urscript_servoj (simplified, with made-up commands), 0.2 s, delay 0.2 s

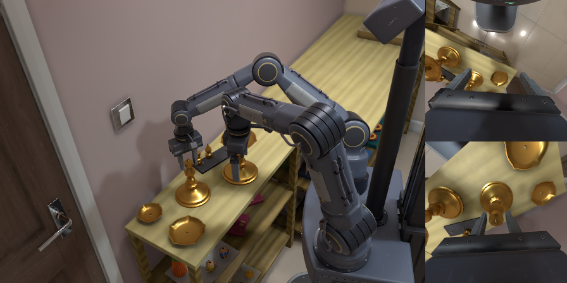R joints -12 55 -3 65 -19 66 66, 599 -119 940, 0 0 -100, 72 69 0, 42. L joints -39 22 -1 98 -16 74 44, 375 25 1101, 0 0 -100, 0 100 0, 110. Torso joints 539. Base. Camera 157 971 1970, 24 -74 -62, -97 -24 -7
right: servoj([-0.2162, 0.9554, -0.0517, 1.1296, -0.3322, 1.1477, 1.1466])
right: rq_move(158)
left: servoj([-0.6844, 0.3829, -0.0239, 1.7020, -0.2770, 1.2877, 0.7700])
left: rq_move(0)
set_torso([0.539])
set_base([0.000, 0.000, 0.0000])

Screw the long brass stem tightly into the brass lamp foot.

right: servoj([-0.1315, 0.9568, 0.1157, 1.1307, -0.4794, 1.1764, 0.3488])
